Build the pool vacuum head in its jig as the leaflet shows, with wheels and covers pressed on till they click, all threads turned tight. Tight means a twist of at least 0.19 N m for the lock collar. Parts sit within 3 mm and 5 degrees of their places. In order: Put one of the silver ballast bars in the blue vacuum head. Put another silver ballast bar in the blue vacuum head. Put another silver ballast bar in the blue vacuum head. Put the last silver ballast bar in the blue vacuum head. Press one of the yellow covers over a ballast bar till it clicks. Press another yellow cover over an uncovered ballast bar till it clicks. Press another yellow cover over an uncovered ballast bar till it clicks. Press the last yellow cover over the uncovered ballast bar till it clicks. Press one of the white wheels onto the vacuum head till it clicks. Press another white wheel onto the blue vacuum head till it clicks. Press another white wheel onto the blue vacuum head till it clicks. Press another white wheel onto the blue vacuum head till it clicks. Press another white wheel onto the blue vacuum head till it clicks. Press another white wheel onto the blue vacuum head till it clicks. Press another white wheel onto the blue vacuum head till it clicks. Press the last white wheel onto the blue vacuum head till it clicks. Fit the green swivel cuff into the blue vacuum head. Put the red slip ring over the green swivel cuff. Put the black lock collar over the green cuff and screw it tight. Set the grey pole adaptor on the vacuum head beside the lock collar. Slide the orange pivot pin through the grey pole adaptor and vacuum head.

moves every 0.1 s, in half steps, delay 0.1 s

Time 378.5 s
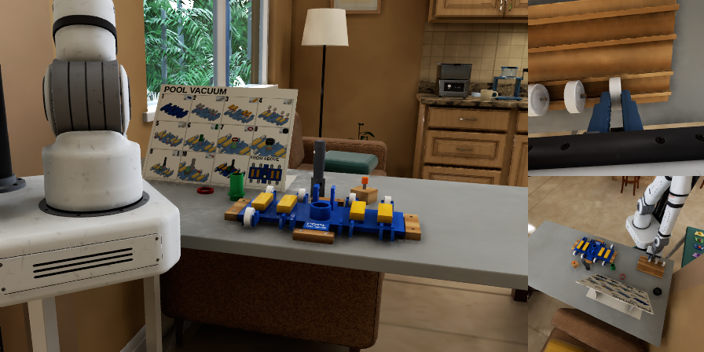C514 R409576507500600500597500476013e419430475

R541466501
R572464503
R597470501
R606480497
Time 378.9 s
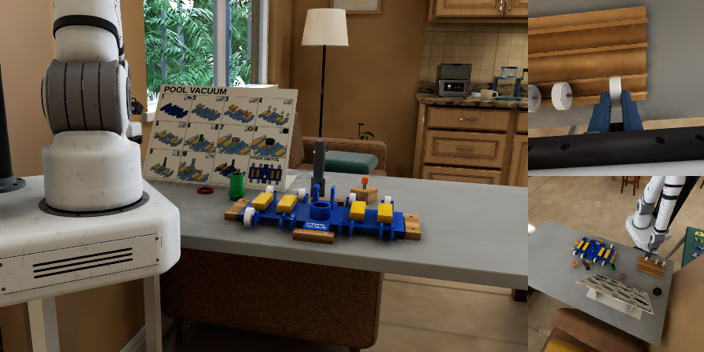C514 R422569508499600500597501476013e428425468

R608488494
R609492492
R608492487
R607490484
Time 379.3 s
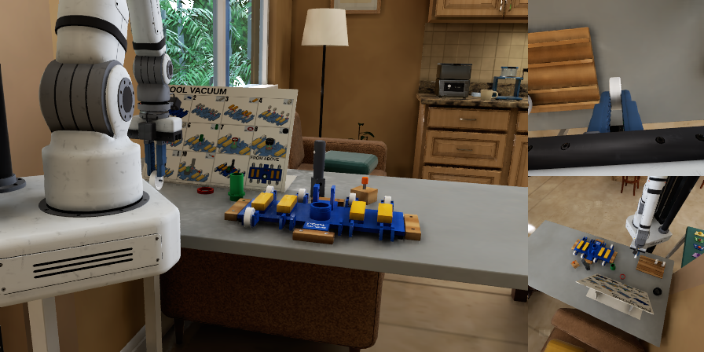C514 R445566506499600500597501476013e439424465

R607490480
R606490477
R605492471
R604492466
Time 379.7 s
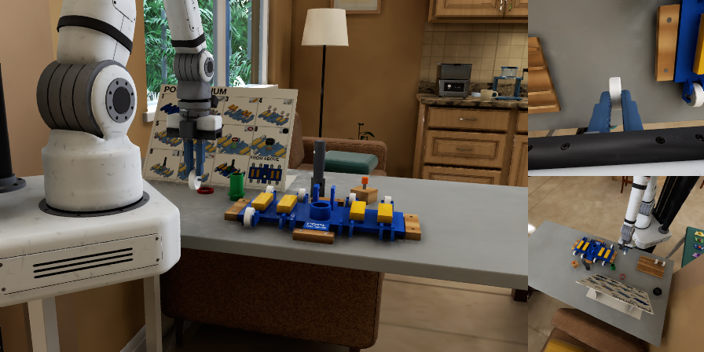C514 R465565502499600501597501476013e447423462

R603492463
R601490459
R599492454
R599496454
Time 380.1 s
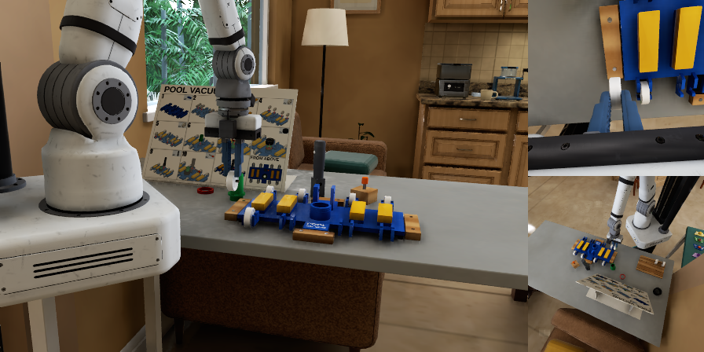C514 R489563493499600501597501476013e458424456

R597502450
R593510448
R582526448
R567538458
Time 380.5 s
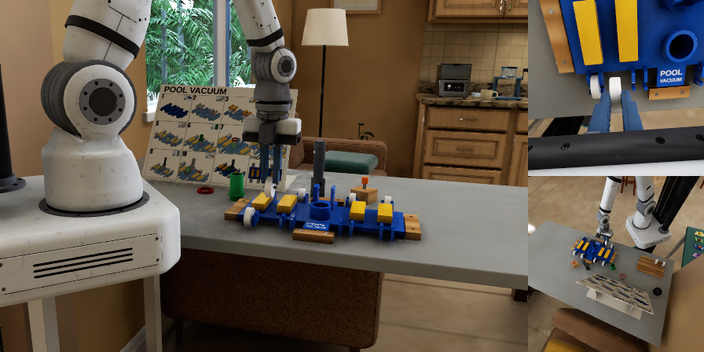C514 R508565482499600501597501476013e469426453

R540536475
R515526490
R501514498498498499500
hold
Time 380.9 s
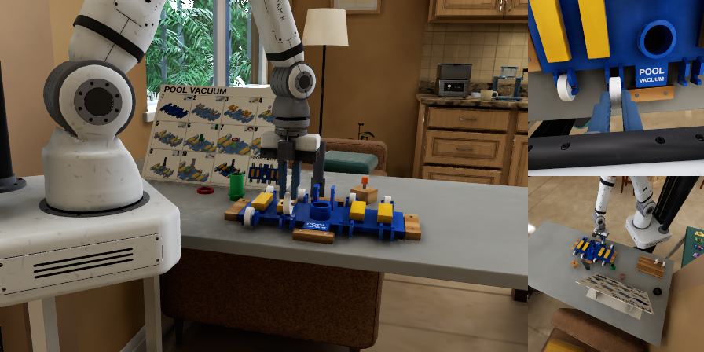C514 R513571479500600500597500476013e476430455

hold
hold
R500508500
R500516500
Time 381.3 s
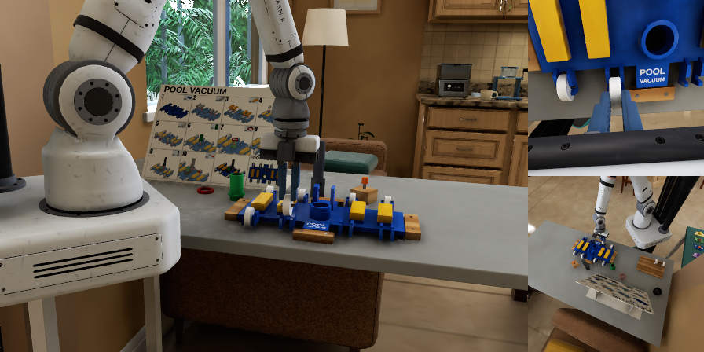C514 R513571479500600500597500477013e476430455

R500520500
R500524500
R500534500
R502544501
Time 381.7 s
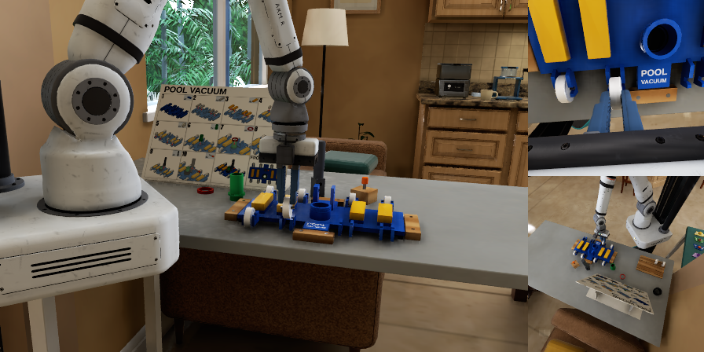C514 R513573479501600500597499477014e478431456

R499550502
R503502502500500500500
R502502501
hold
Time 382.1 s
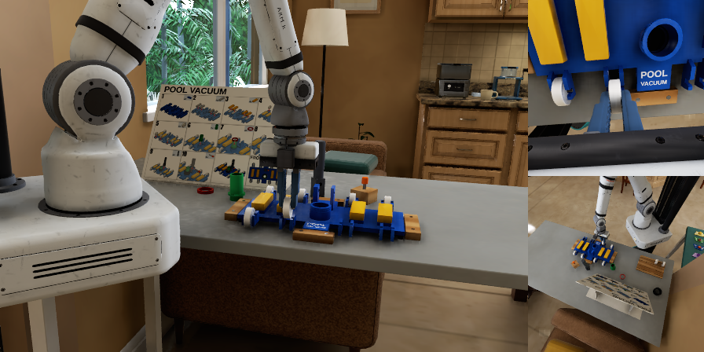C514 R513574479501600500597499476013e478432457

hold
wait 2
R500498500
R500492500
R500488500
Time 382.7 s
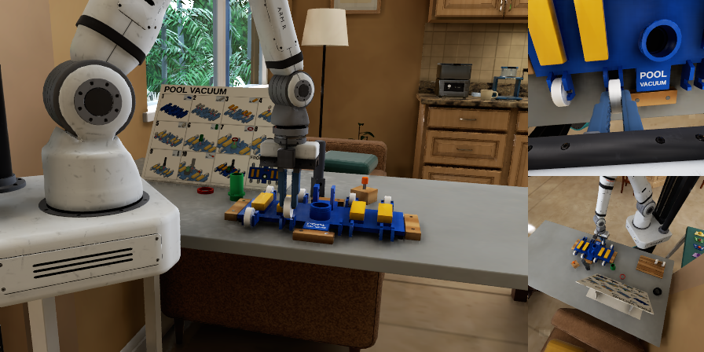C514 R513574479501600500597499476013e478431457

R498488499
R500492500
R500496500
hold
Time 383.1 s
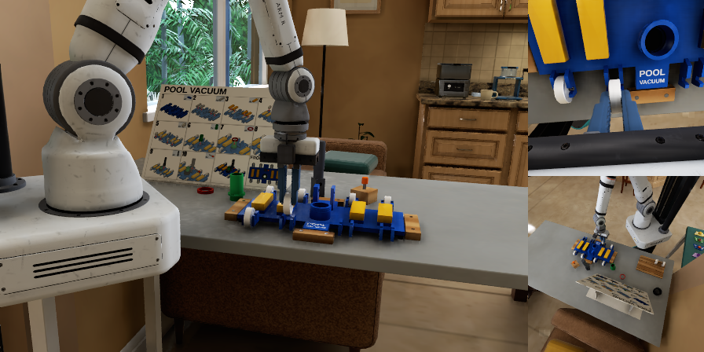C514 R513572479501600500597499476013e477430456

hold
R498502499
R498506499499502502500
R498508499
R498510499501502503500
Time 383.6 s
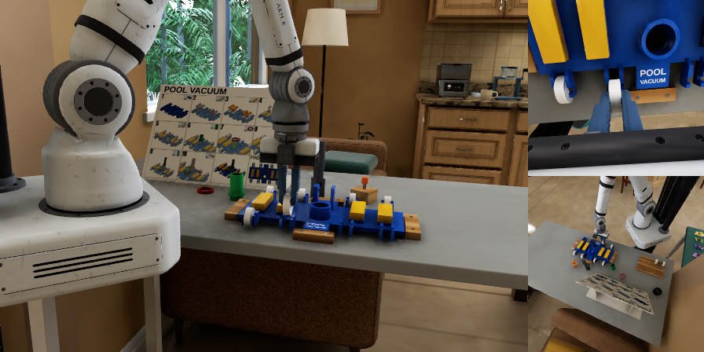C514 R513573479500600499597500475013e477431456

R498510499
R498510499
R500510500
R500510500
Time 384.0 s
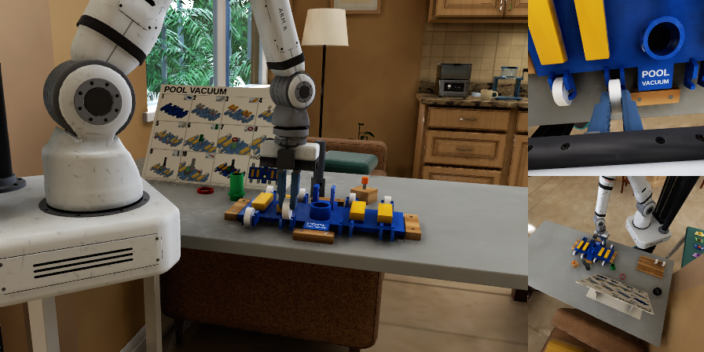C514 R513575478499600500597501475013e479432457

R500510500
R500512500
R500512500
R500510500
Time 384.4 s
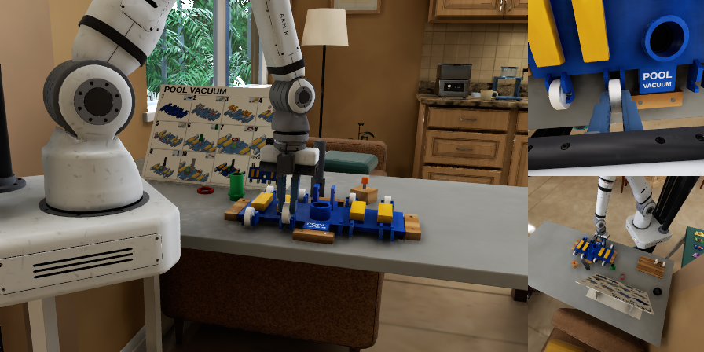C514 R513578478499600500597501475013e481434458

R500508500
R498510499
R500510500
R500510500
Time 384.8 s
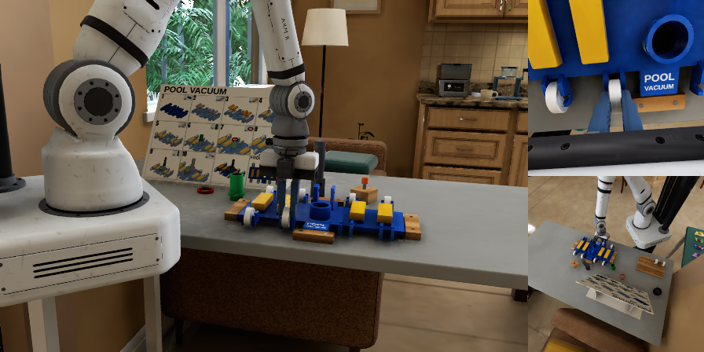C514 R513580478499600500597501475013e483435459

R500510500
R500512500
R500516500
R500520500
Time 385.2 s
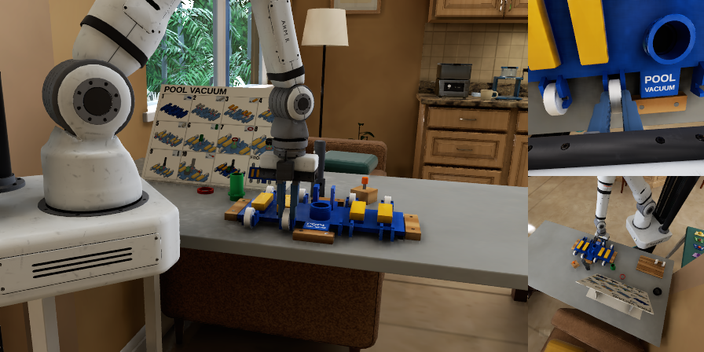C514 R513580478500600500597500475013e483435460

R502500501500500500500
R500500500
hold
hold
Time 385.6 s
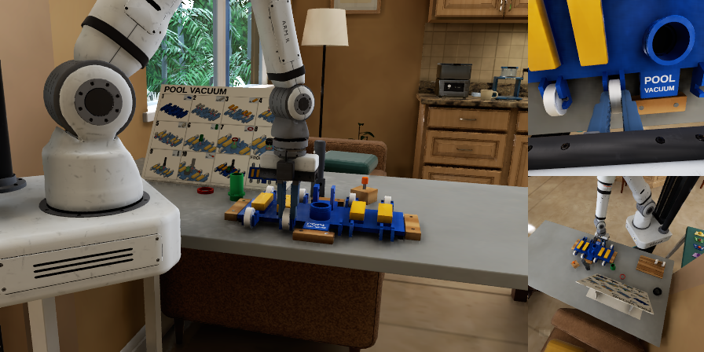C514 R513580479500600500597500475013e483435460

hold
hold
R498498499499500502500
hold
R500498500
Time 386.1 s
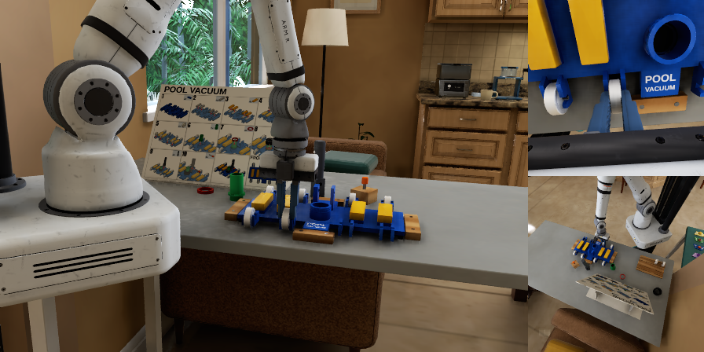C514 R512580478499600499597501475013e483435460

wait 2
R500492500
R500484500
R500478500
R500474500
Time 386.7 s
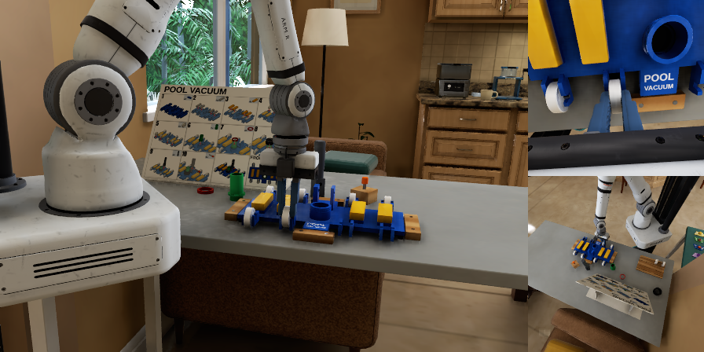C514 R512578478499600499597501475013e481434458

R500476500
R498482499
R500490500
hold
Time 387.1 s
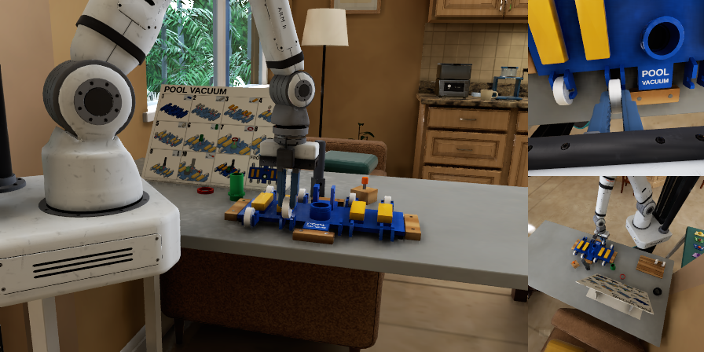C514 R513574478499600499597501475013e478431456

hold
hold
R500504500
R500508500
R502510501
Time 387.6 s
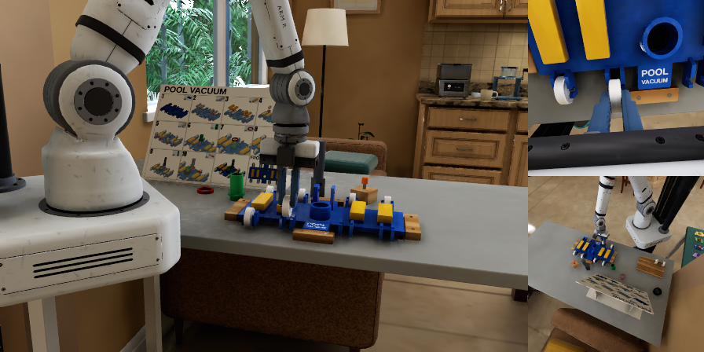C514 R513574478499600499597501475013e479432457

R500510500
R500508500
R500510500
R500510500
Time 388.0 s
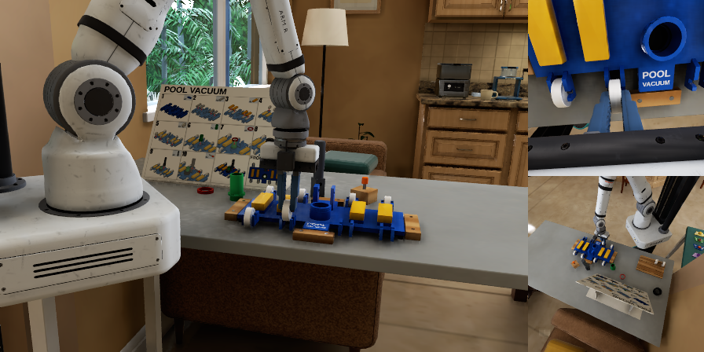C514 R513576479499600499597501475013e480433458

R500510500
R500510500
R500510500
R500510500
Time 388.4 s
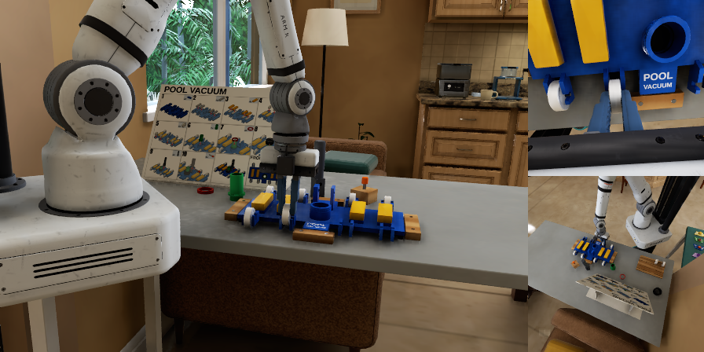C514 R513579479499600499597501475013e482434459

R500510500
R498510499
R500510500
R500510500
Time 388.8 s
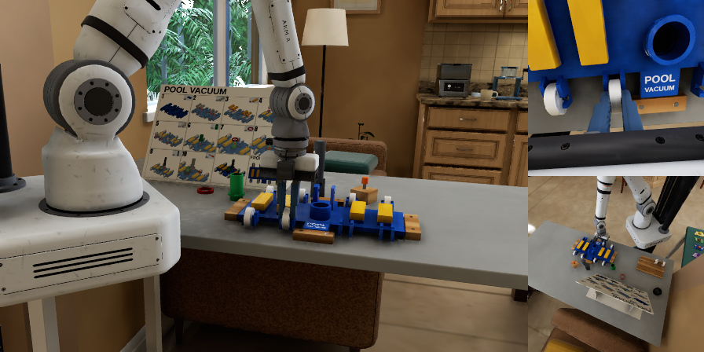C514 R513580479499600499597501475013e483435460

R500516500
R500520500
R500524500
R500500500
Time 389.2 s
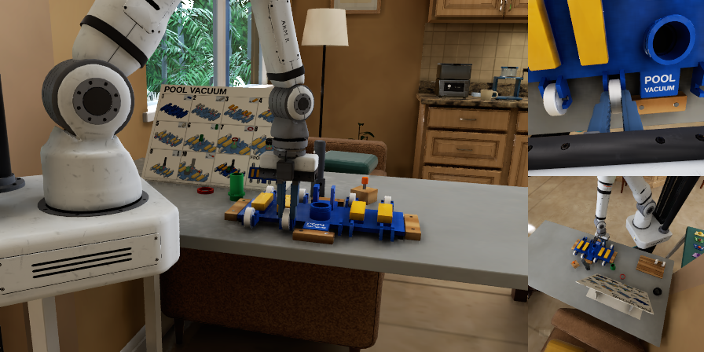C514 R513580479500600500597500475013e483436460

hold
R500502500500500500500
hold
hold
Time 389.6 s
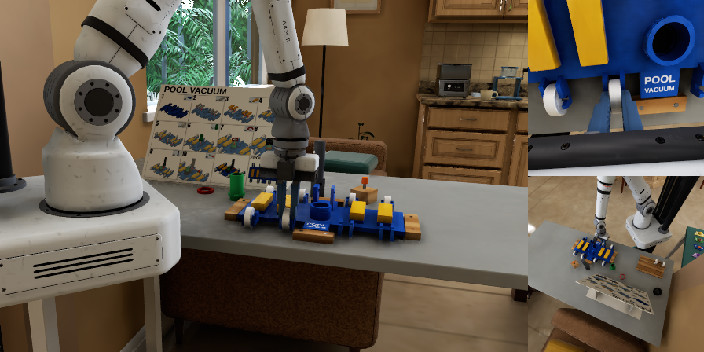C514 R513580479500600500597500475013e483435460

hold
R498498499
hold
hold
R500498500
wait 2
R500492500
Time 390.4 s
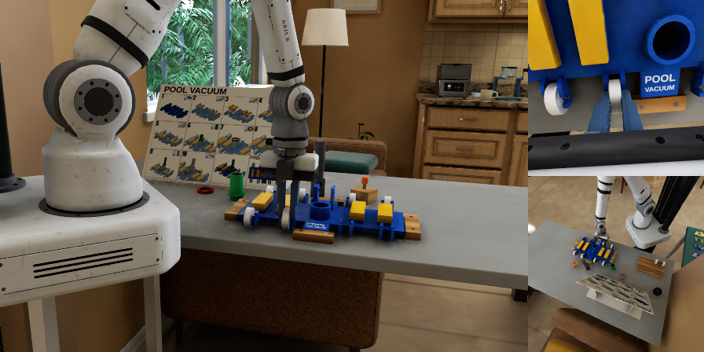C514 R513580479499600500597501475013e483435460

R500486500
R498478499
R500474500
R500476500
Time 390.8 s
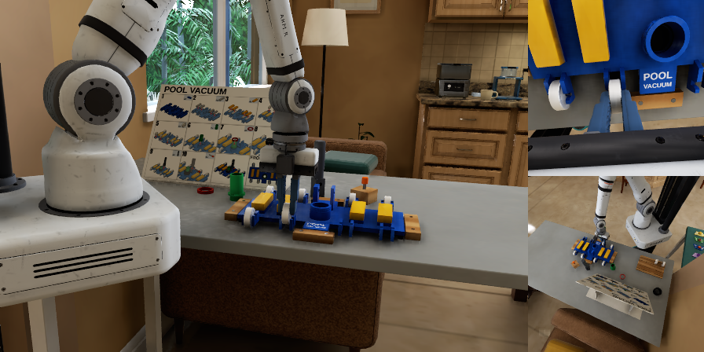C514 R513576479499600500597500475013e480433458

R500482500
R500490500
hold
hold
